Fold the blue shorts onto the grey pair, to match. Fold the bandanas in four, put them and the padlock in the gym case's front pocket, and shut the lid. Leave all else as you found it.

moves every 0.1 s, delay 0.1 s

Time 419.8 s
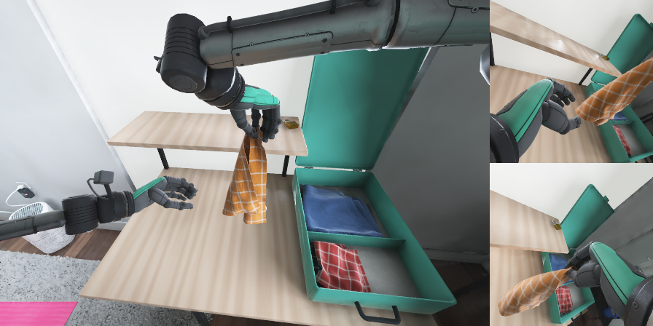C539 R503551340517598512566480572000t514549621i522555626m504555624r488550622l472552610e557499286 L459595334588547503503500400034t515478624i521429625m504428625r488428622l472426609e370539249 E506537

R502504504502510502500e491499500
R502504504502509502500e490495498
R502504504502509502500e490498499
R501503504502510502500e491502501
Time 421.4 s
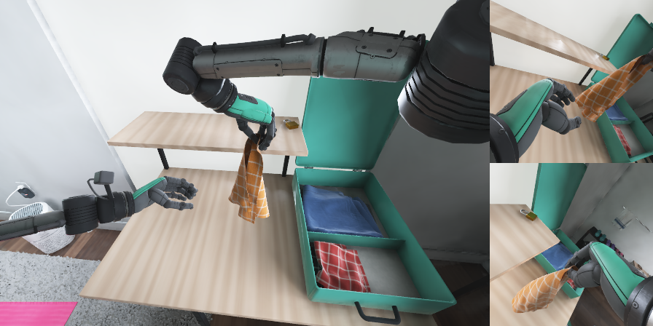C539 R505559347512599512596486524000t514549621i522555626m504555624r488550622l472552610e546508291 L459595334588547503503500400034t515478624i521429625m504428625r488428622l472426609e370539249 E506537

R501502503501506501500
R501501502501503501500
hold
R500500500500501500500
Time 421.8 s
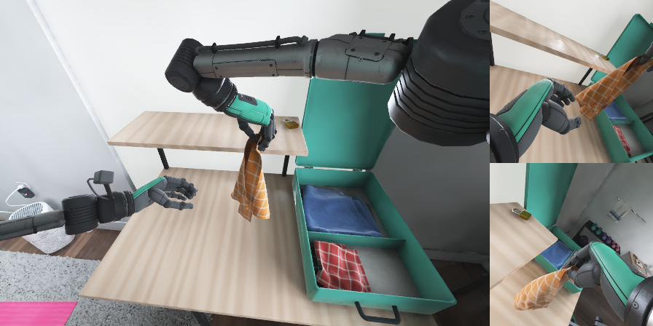C539 R505560348511599513598487515000t514549621i522555626m504555624r488550622l472552610e545509291 L459595334588547503503500400034t515478624i521429625m504428625r488428622l472426609e370539249 E506537

hold
hold
hold
hold
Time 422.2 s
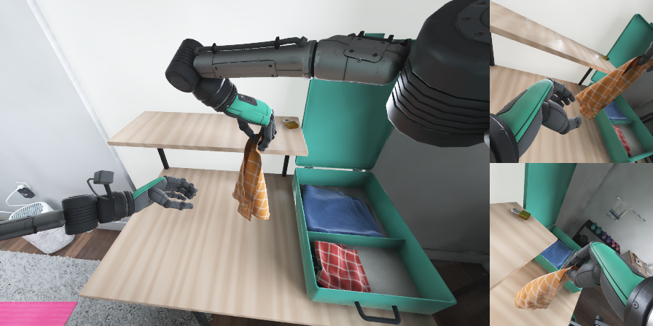C539 R505560348511599512598487514000t514549621i522555626m504555624r488550622l472552610e544509291 L459595334588547503503500400034t515478624i521429625m504428625r488428622l472426609e370539249 E506537

hold
hold
hold
hold
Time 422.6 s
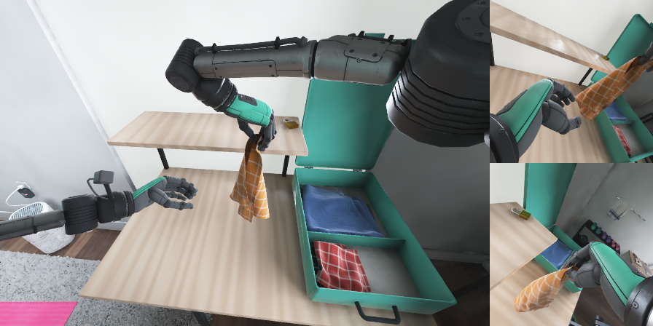C539 R505560348511599512598487514000t514549621i522555626m504555624r488550622l472552610e544509291 L459595334588547503503500400034t515478624i521429625m504428625r488428622l472426609e370539249 E506537

hold
hold
hold
hold
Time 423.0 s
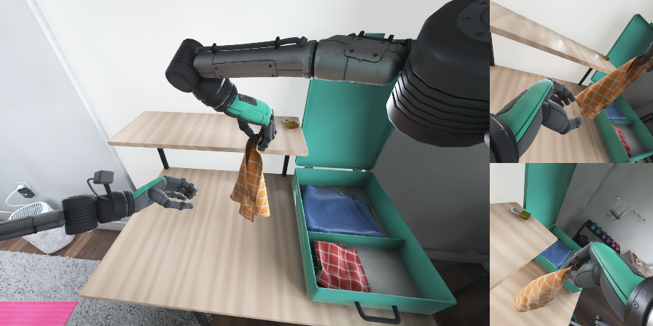C539 R505560348511599512598487514000t514549621i522555626m504555624r488550622l472552610e544509291 L459595334588547503503500400034t515478624i521429625m504428625r488428622l472426609e370539249 E506537

hold
hold
hold
hold
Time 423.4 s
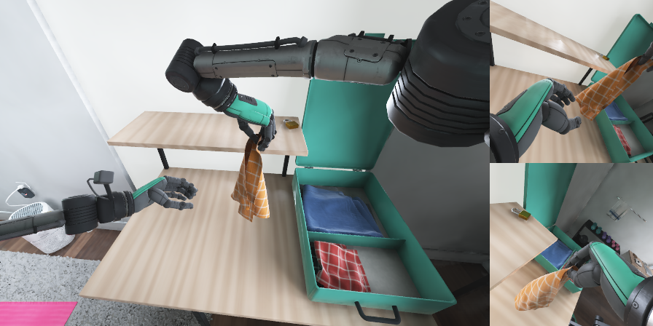C539 R505560348511599512598487514000t514549621i522555626m504555624r488550622l472552610e544509291 L459595334588547503503500400034t515478624i521429625m504428625r488428622l472426609e370539249 E506537

hold
hold
hold
hold
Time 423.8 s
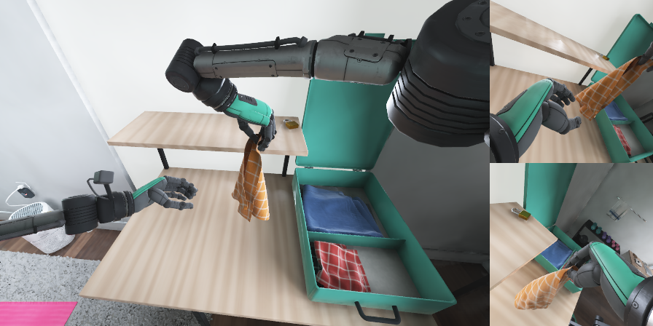C539 R505560348511599512598487514000t514549621i522555626m504555624r488550622l472552610e544509291 L459595334588547503503500400034t515478624i521429625m504428625r488428622l472426609e370539249 E506537

hold
hold
hold
hold
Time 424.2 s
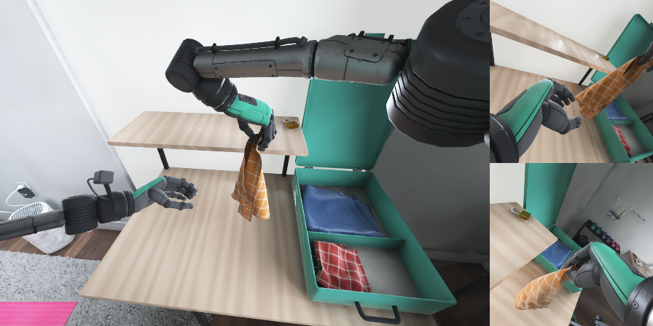C539 R505560348511599512598487514000t514549621i522555626m504555624r488550622l472552610e544509291 L459595334588547503503500400034t515478624i521429625m504428625r488428622l472426609e370539249 E506537

hold
hold
hold
hold
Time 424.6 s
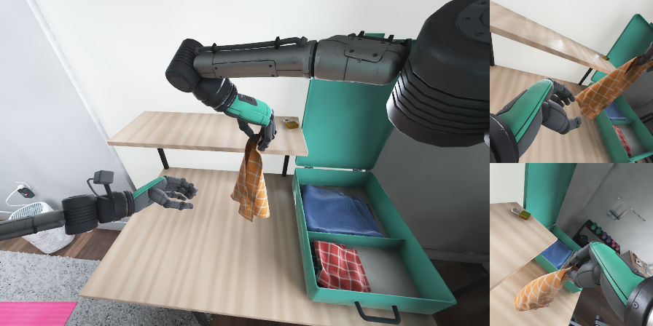C539 R505560348511599512598487514000t514549621i522555626m504555624r488550622l472552610e544509291 L459595334588547503503500400034t515478624i521429625m504428625r488428622l472426609e370539249 E506537

hold
L500499500500500499500e500497501
Le500499501
Le499500500
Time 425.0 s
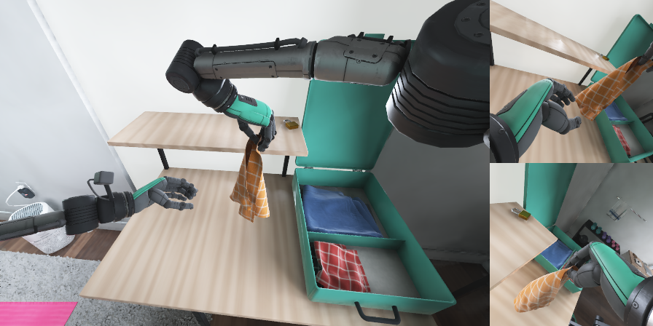C539 R505560348511599512598487514000t514549621i522555626m504555624r488550622l472552610e544510291 L459596334588547503503499400034t515478624i521429625m504428625r488428622l472426609e370539249 E506537

Le500502499
Le500500500
Le500499500
Le499499500
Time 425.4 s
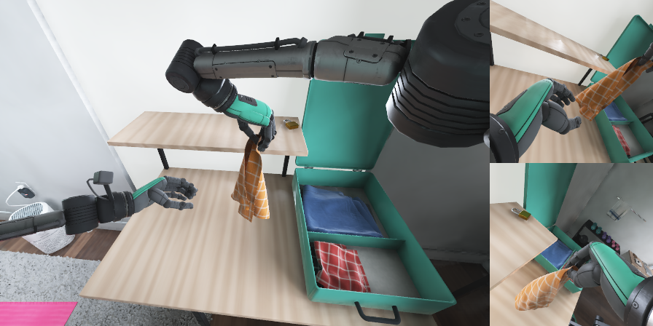C539 R505560348511599512598487514000t514549621i522555626m504555624r488550622l472552610e544510291 L459595334589546503503500400034t515478624i521429625m504428625r488428622l472426609e370539249 E506537

L500500500e500500500
Le500500500
L499500500e499500499
Le499500499
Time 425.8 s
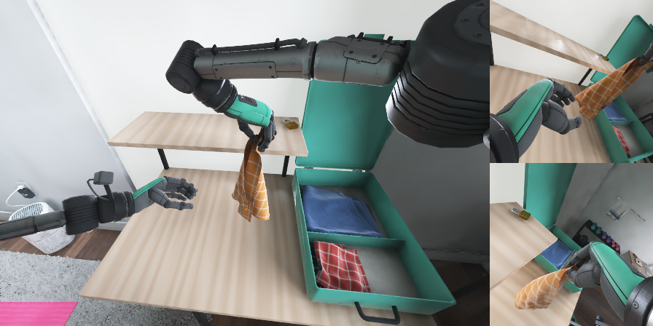C539 R505560348511599512598487514000t514549621i522555626m504555624r488550622l472552610e544510291 L459595334588546503503500400034t515478624i521429625m504428625r488428622l472426609e370539249 E506537

Le499500499
L500499500500499500500e499499500
Le499499500
Le499499500
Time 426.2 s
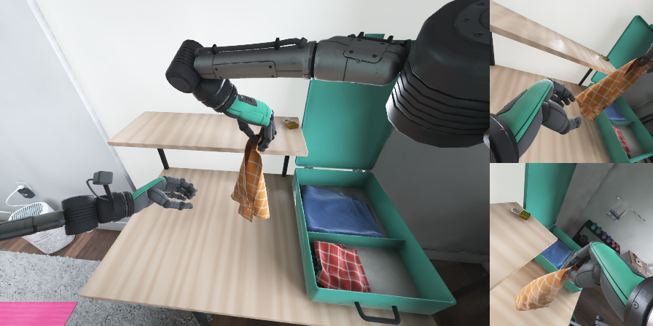C539 R505560348511599512598487514000t514549621i522555626m504555624r488550622l472552610e544510291 L459595334588547503504499400034t515478624i521429625m504428625r488428622l472426609e370539249 E506537

L500500500e499500500
Le503475515
L499500500e499500500
L500499500501500500500e499500500
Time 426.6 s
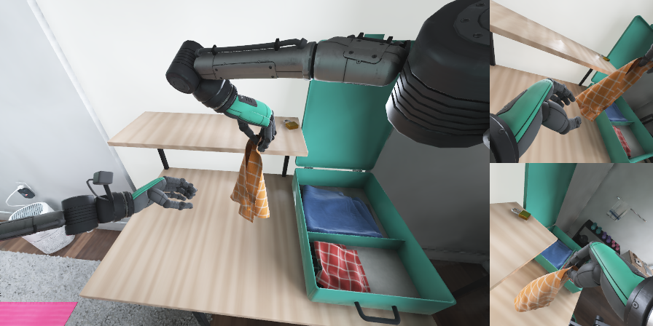C539 R505560348511599512598487514000t514549621i522555626m504555624r488550622l472552610e544510291 L458595334588547503504499400034t515478624i521429625m504428625r488428622l472426609e370539249 E506537

L500498500502499500500e499500499
L502498500504497500500e499500498
L504497499506496499500e499500499
L507495498509494499500e500500500
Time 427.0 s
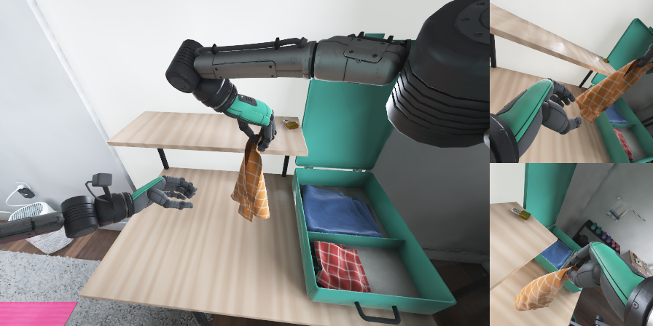C539 R505560348511599512598487514000t514549621i522555626m504555624r488550622l472552610e544510291 L459595334588546506506502400034t515478624i521429625m504428625r488428622l472426609e370539248 E506537

L508494498512492500500e500501501
L508495499514490500500e501503503
L507496499514489500500
L508494498514490500500e502506507
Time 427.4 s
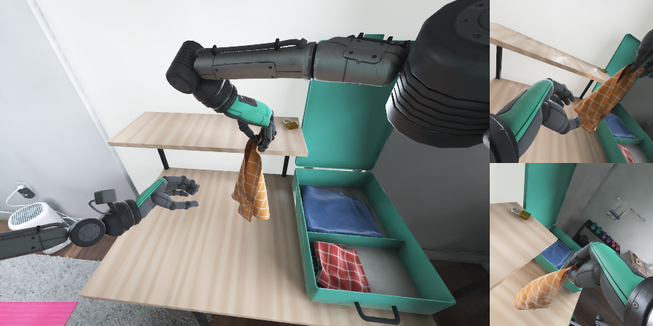C539 R505560348511599512598487514000t514549621i522555626m504555624r488550622l472552610e544510291 L462592334588543522516519403034t515478624i521429625m504428625r488428622l472426609e370539249 E506537

L508494498514491500500e503509509
L509494497514491499500e504512510
L509493498514491498500e504516510
L509493497514491499500e505523506
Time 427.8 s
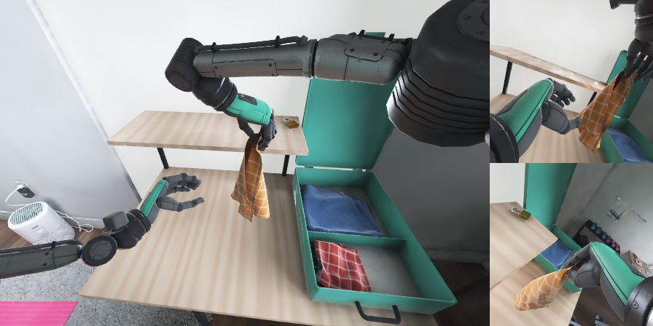C539 R505559348511599512598487514000t514549621i522555626m504555624r488550622l472552610e544509291 L466589334584536542528537412034t515478624i521429625m504428625r488428622l472426609e371542252 E506537

L509494497514492499500e508556473
L509495497514492499500e511562469
R500499499 L506494499516489498500e515564467
L501494500518485498500
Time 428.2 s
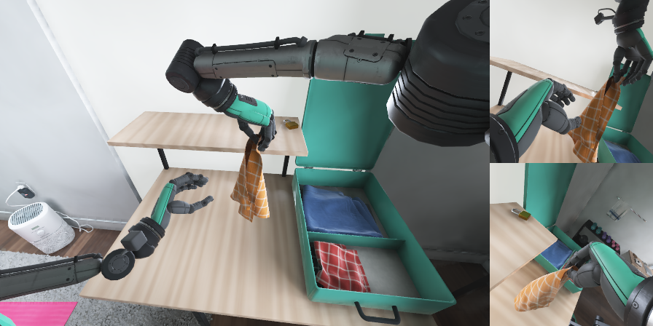C539 R505560348511599512598487514000t514549621i522555626m504555624r488550622l472552610e544509291 L472587333581527551534550420034t515478624i521429625m504428625r488428622l472426609e373554252 E506537

L500494499517485499500
L507495498515490499500
L509495499513492499500
L508496499510494499500
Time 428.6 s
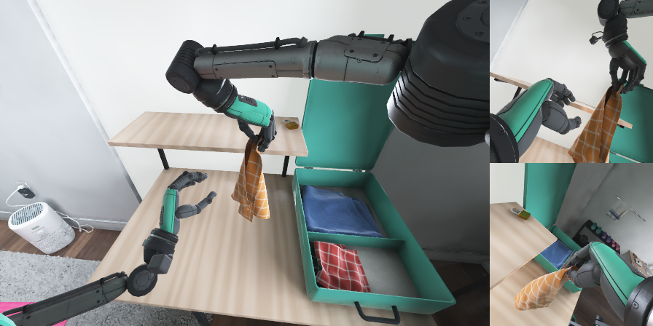C539 R505560348511599512598487514000t514549621i522555626m504555624r488550622l472552610e544509291 L473584333570510571548567444034t515478624i521429625m504428625r488428622l472426609e382578244 E506537

L506497499507496499500
L504498499505497499500
hold
hold
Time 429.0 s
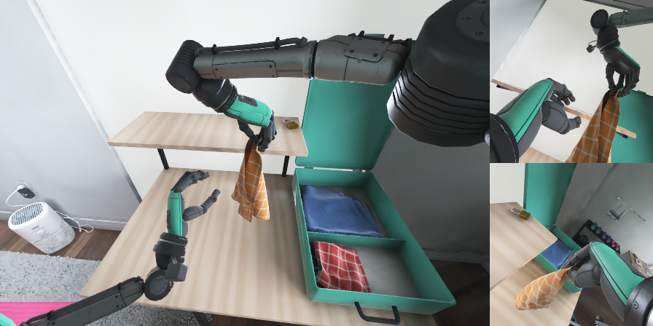C539 R505560348511599512598487514000t514549621i522555626m504555624r488550622l472552610e544509291 L474583333566503575552570451034t515478624i521429625m504428625r488428622l472426609e386582243 E506537

L500499500
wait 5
L501499500
L502498500500499500500
L504497500500497500500
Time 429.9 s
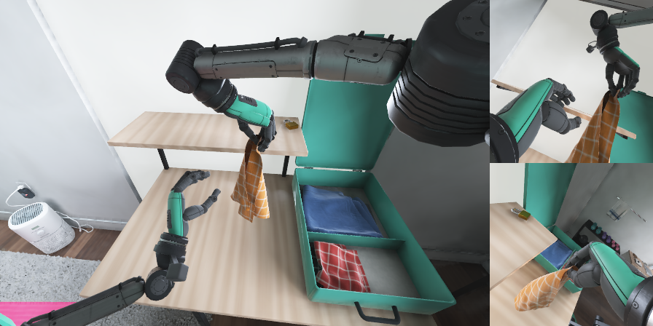C539 R505560348511599512598487514000t514549621i522555626m504555624r488550622l472552610e544509291 L475583333566503575552570451034t515478624i521429625m504428625r488428622l472426609e386583243 E506537

L506495501500496500500
L509492501500494500500
L512490502500492500500
L513489502500491500500
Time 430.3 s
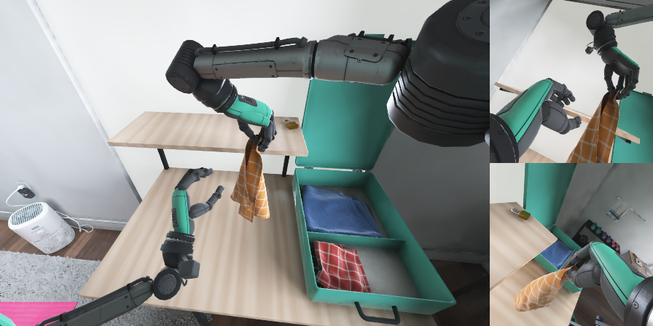C539 R505560348511599512598487514000t514549621i522555626m504555624r488550622l472552610e544509291 L477580334561503579555570455034t515478624i521429625m504428625r488428622l472426609e390586243 E506537

L514488502500490500500
L514488502500490499500
L515488502500490499500
L515489503499491500500
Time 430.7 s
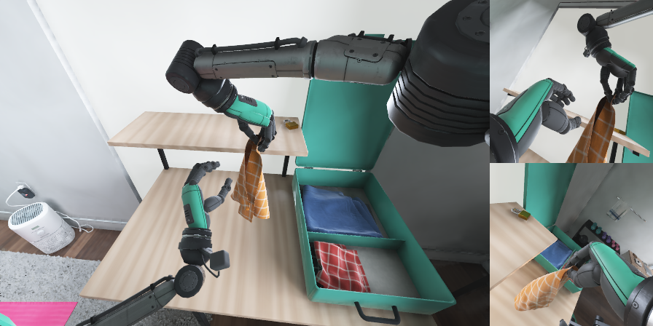C539 R505560348511599512598487514000t514549621i522555626m504555624r488550622l472552610e544509291 L483576335549503587561570463034t515478624i521429625m504428625r488428622l472426609e400596242 E506537

L514488503499491500500
L513488504500491499500e530514508
L513489505500490499500
L513489507500490499500
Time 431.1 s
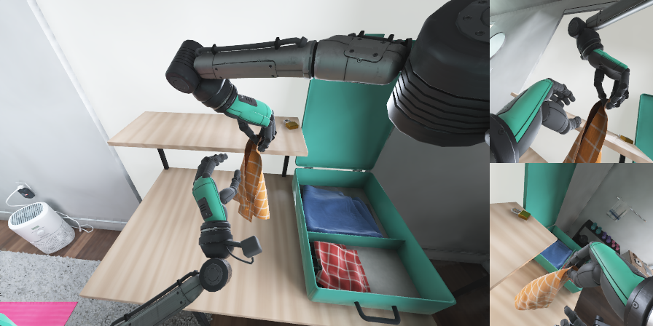C539 R505560348511599512598487514000t514549621i522555626m504555624r488550622l472552610e544509291 L488571337537503593566569472034t515478624i521429625m504428625r488428622l472426609e413602244 E506537

L512489508500491499500
L511490509500491499500
L510491509499491499500
L509492507499493499500
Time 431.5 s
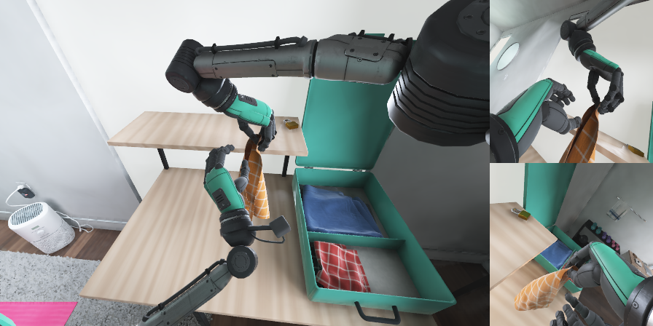C539 R505560348511599512598487514000t514549621i522555626m504555624r488550622l472552610e544509291 L492567341523503597571568481034t515478624i521429625m504428625r488428622l472426609e427606247 E506537

L507494505500495499500
L504496503500497499500e508499509
L501498502e501498510
L500499501e498498506
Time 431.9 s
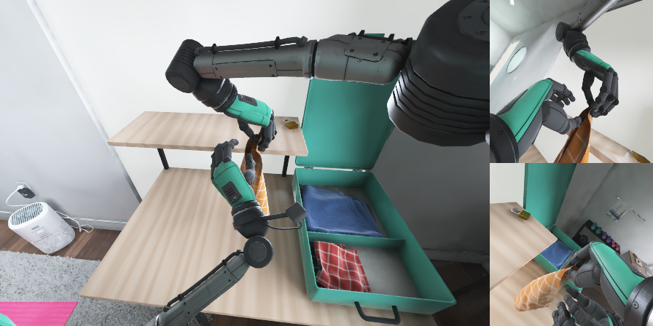C539 R505560348511599512598487514000t514549621i522555626m504555624r488550622l472552610e544509291 L494564343517503599573567485034t515478624i521429625m504428625r488428622l472426609e435607251 E506537

L500500500500500500500
hold
hold
hold
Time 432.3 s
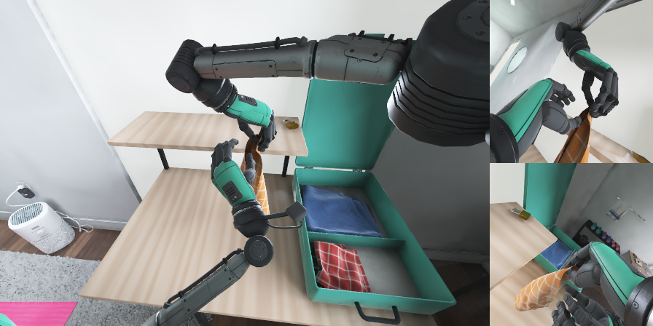C539 R505560348511599512598487514000t514549621i522555626m504555624r488550622l472552610e544509291 L494565343516503599573567486034t515478624i521429625m504428625r488428622l472426609e435607252 E506537

hold
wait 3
L500500501
L500500502
L500499504
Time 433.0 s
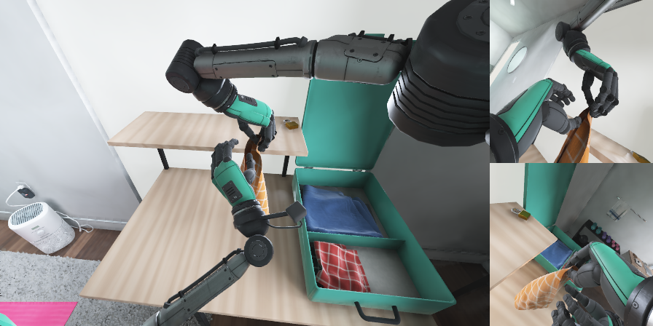C539 R505560348511599512598487514000t514549621i522555626m504555624r488550622l472552610e544509291 L494565343516503599573567486034t515478624i521429625m504428625r488428622l472426609e435607252 E506537

L500499506
L500499509
L500500510
L500500510
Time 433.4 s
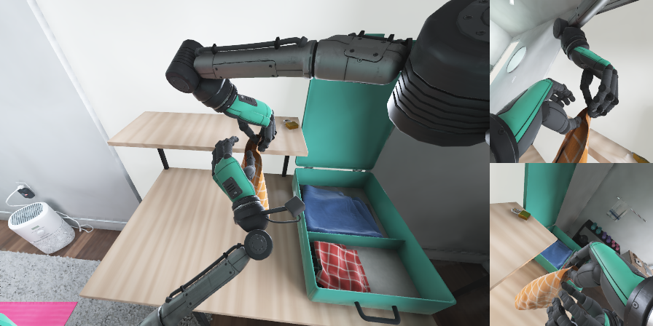C539 R505560348511599512598487514000t514549621i522555626m504555624r488550622l472552610e544509291 L494564346517503599573567486034t515478624i521429625m504428625r488428622l472426609e435606253 E506537

L500500510
L501501511e500497510
L501501511e497496513
L500501509e496496513
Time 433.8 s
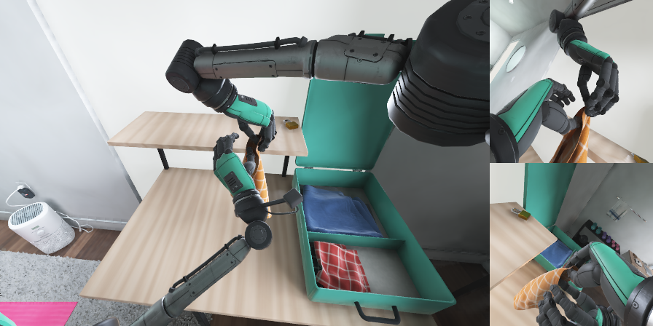C539 R505560348511599512598487514000t514549621i522555626m504555624r488550622l472552610e544509291 L495565351516503599573567486034t515478624i521429625m504428625r488428622l472426609e436606256 E506537

L500501507e496496511
L500500505
L500500503
hold
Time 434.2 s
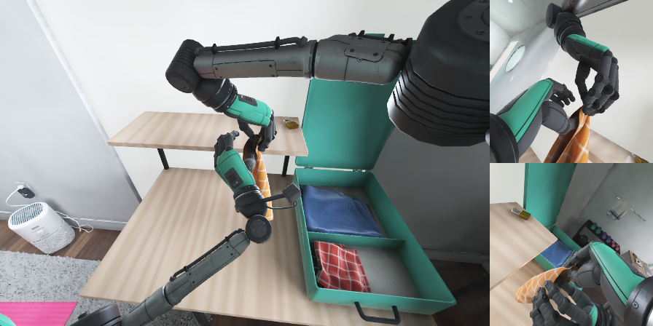C539 R505560348511599512598487514000t514549621i522555626m504555624r488550622l472552610e544509291 L495565353516503599573567486034t515478624i521429625m504428625r488428622l472426609e435604261 E506537

hold
hold
hold
hold
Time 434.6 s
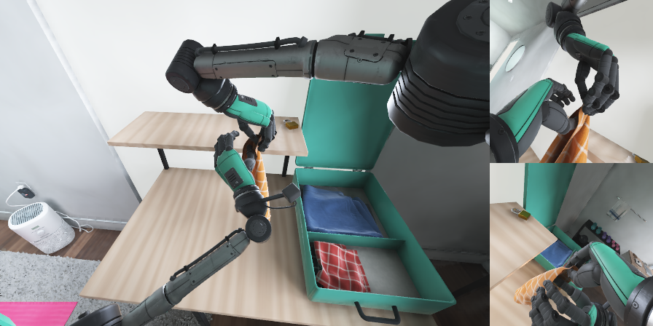C539 R505560348511599512598487514000t514549621i522555626m504555624r488550622l472552610e544509291 L495565354516503599573567486034t515478624i521429625m504428625r488428622l472426609e435604261 E506537

hold
hold
hold
hold
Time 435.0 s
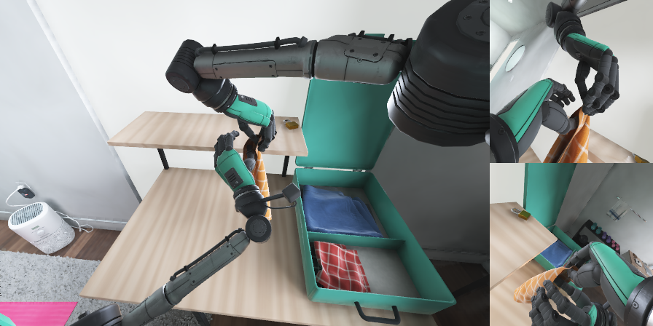C539 R505560348511599512598487514000t514549621i522555626m504555624r488550622l472552610e544509291 L495565354516503599573567486034t515478624i521429625m504428625r488428622l472426609e435604261 E506537

hold
hold
hold
hold
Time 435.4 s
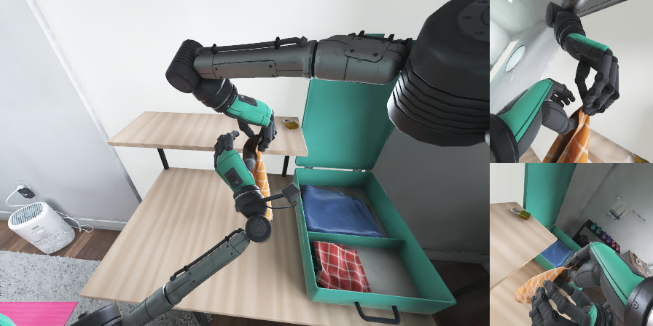C539 R505560348511599512598487514000t514549621i522555626m504555624r488550622l472552610e544509291 L495565354516503599573567486034t515478624i521429625m504428625r488428622l472426609e435604261 E506537

hold
hold
hold
hold
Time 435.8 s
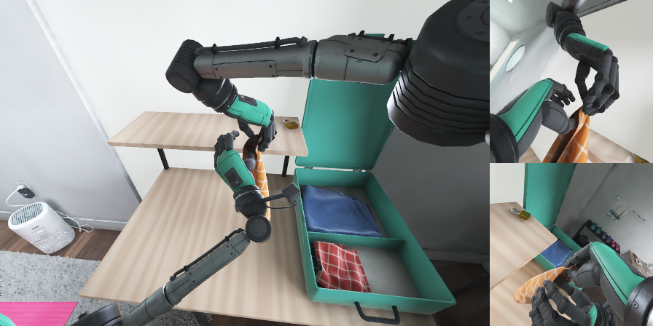C539 R505560348511599512598487514000t514549621i522555626m504555624r488550622l472552610e544509291 L495565354516503599573567486034t515478624i521429625m504428625r488428622l472426609e435604261 E506537

hold
hold
hold
hold
hold
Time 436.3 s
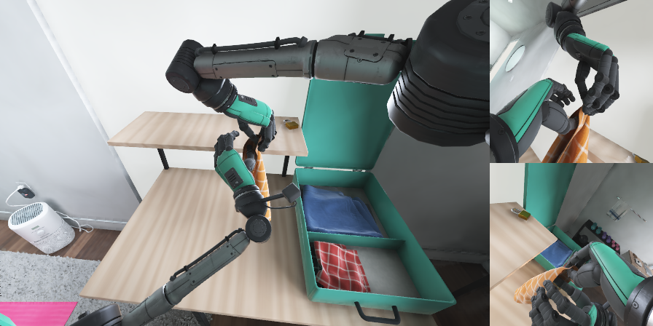C539 R505560348511599512598487514000t514549621i522555626m504555624r488550622l472552610e544509291 L495565354516503599573567486034t515478624i521429625m504428625r488428622l472426609e435604261 E506537

hold
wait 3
L500501500
L499504500
L498507499
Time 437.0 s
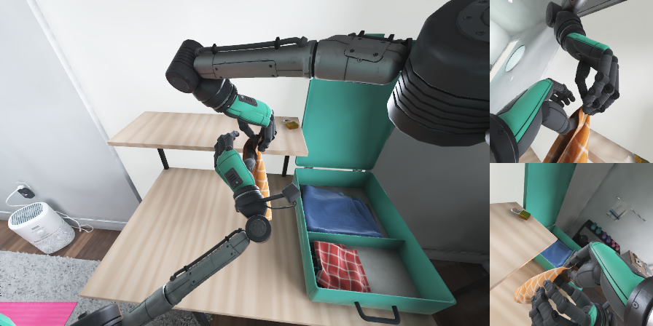C539 R505560348511599512598487514000t514549621i522555626m504555624r488550622l472552610e544509291 L495566354516503599573567486034t515478624i521429625m504428625r488428622l472426609e435604261 E506537

L496510499
L496512499
L496514500
L496514500
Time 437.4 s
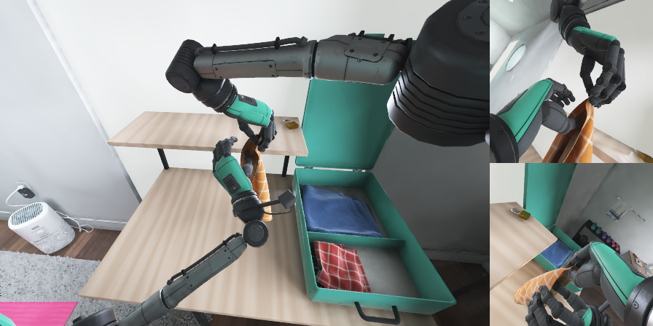C539 R505560348511599512598487514000t514549621i522555626m504555624r488550622l472552610e544509291 L493570353516503599573567486034t515478624i521429625m504428625r488428622l472426609e433604260 E506537

L495515500
L495515499500501499500
L495515499499502499500
L494514499499502499500
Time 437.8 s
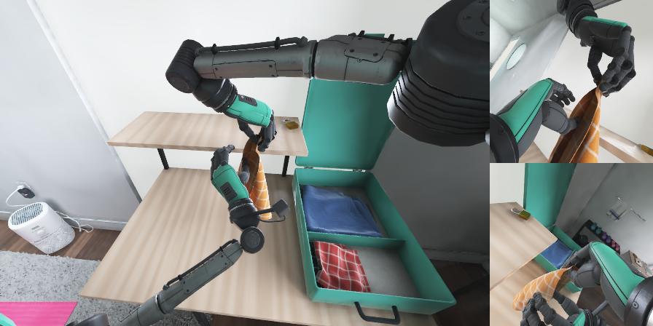C539 R505560348511599512598487514000t514549621i522555626m504555624r488550622l472552610e544509291 L491576353517503598573566485034t515478624i521429625m504428625r488428622l472426609e431605258 E506537

L494514499499502498500
L495515499500502498500e491499498
L495515499500502498500
L494514499500502498500
